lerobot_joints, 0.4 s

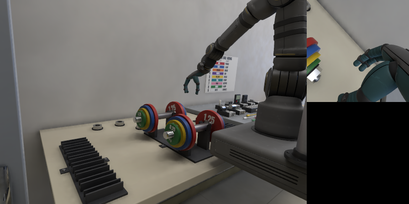R joints 67 -5 59 128 26 20 -29, 459 -21 202, 0 0 -100, 100 0 0, 55, tips 13 5 104, 20 73 106, 5 73 105. Torso joints 576. Base. Camera -155 648 301, 80 -57 -18, -57 -82 4
{"j1.pos": 66.9, "j2.pos": -5.3, "j3.pos": 58.8, "j4.pos": 127.6, "j5.pos": 25.8, "j6.pos": 20.1, "j7.pos": -28.5, "grip.pos": 68, "thumb_x.pos": 13.0, "thumb_y.pos": 5.4, "thumb_z.pos": 104.1, "index_x.pos": 20.0, "index_y.pos": 72.5, "index_z.pos": 105.8, "middle_x.pos": 5.3, "middle_y.pos": 72.7, "middle_z.pos": 105.1, "t1.pos": 576.3, "forward.pos": 0.0, "left.pos": 0.0, "turn_left.pos": 0.0}

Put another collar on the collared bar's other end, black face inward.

{"j1.pos": 66.9, "j2.pos": -5.3, "j3.pos": 58.8, "j4.pos": 127.6, "j5.pos": 25.6, "j6.pos": 20.2, "j7.pos": -28.4, "grip.pos": 68, "thumb_x.pos": 13.1, "thumb_y.pos": 4.8, "thumb_z.pos": 104.3, "index_x.pos": 20.0, "index_y.pos": 72.5, "index_z.pos": 105.8, "middle_x.pos": 5.3, "middle_y.pos": 73.1, "middle_z.pos": 104.9, "t1.pos": 576.3, "forward.pos": 0.0, "left.pos": 51.9, "turn_left.pos": 0.0}
